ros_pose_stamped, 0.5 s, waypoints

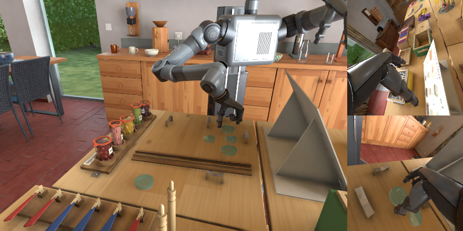R 377 -235 37, 0 0 -100, 0 100 0, 50, tips 17 1 124, 28 92 125, 6 43 75, -13 40 66. L 588 -44 384, 0 0 -100, -100 0 0, 96, tips 17 13 122, 29 -106 123, 6 -107 125, -18 -107 121. Base. Camera 1136 -672 458, -88 22 -41, 25 97 0
right_pose: {position: {x: 0.3772, y: -0.2348, z: 0.0374}, orientation: {x: 0.000, y: -1.000, z: 0.001, w: 0.001}}
right_gripper: {position: 0.0496}
right_thumb: {thumb_x: 0.0170, thumb_y: 0.0014, thumb_z: 0.1239}
right_index: {index_x: 0.0276, index_y: 0.0915, index_z: 0.1254}
right_middle: {middle_x: 0.0056, middle_y: 0.0434, middle_z: 0.0748}
right_ring: {ring_x: -0.0131, ring_y: 0.0403, ring_z: 0.0664}
left_pose: {position: {x: 0.5884, y: -0.0442, z: 0.3843}, orientation: {x: -0.707, y: 0.707, z: 0.000, w: 0.000}}
left_gripper: {position: 0.0960}
left_thumb: {thumb_x: 0.0169, thumb_y: 0.0126, thumb_z: 0.1220}
left_index: {index_x: 0.0291, index_y: -0.1060, index_z: 0.1235}
left_middle: {middle_x: 0.0056, middle_y: -0.1069, middle_z: 0.1246}
left_ring: {ring_x: -0.0180, ring_y: -0.1070, ring_z: 0.1210}
base: {forward: 0.0000, left: 0.0000, turn_left: 0.000}

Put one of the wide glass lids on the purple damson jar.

right_pose: {position: {x: 0.3773, y: -0.2356, z: 0.0164}, orientation: {x: 0.000, y: -1.000, z: 0.001, w: 0.001}}
right_gripper: {position: 0.0411}
right_thumb: {thumb_x: 0.0171, thumb_y: 0.0072, thumb_z: 0.1239}
right_index: {index_x: 0.0273, index_y: 0.0855, index_z: 0.1254}
right_middle: {middle_x: 0.0056, middle_y: 0.0435, middle_z: 0.0744}
right_ring: {ring_x: -0.0131, ring_y: 0.0403, ring_z: 0.0658}
left_pose: {position: {x: 0.5886, y: -0.0441, z: 0.3842}, orientation: {x: -0.707, y: 0.707, z: 0.000, w: 0.000}}
